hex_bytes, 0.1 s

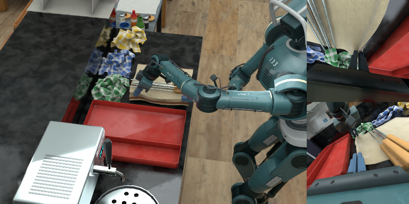R 149 1312 1476, -97 20 14, 19 26 95, 2. L -60 1315 1514, -47 88 7, -16 0 -99, 6. Base. Camera 1359, 1 67 74, 100 -1 0

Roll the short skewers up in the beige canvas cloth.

85081E7E98048058EEF687D47D47C8800800800F33800800800
